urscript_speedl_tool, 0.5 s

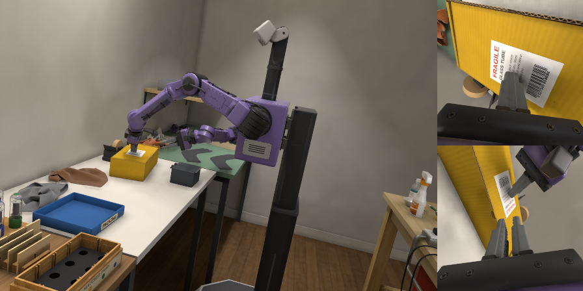R -195 402 1644, -91 41 9, -40 -91 3, 12. L -340 448 1633, -10 82 57, -5 57 -82, 0. Base. Camera 554, 4 22 98, 99 -17 0

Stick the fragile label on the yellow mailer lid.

speedl(in_tool([0.000, 0.000, 0.000, 0.00, 0.00, 0.00]), a=5) # right
rq_move(222) # right
speedl(in_tool([0.000, -0.008, -0.020, 0.00, 0.00, 0.00]), a=5) # left
rq_move(247) # left
set_base([0.000, 0.000, 0.000])
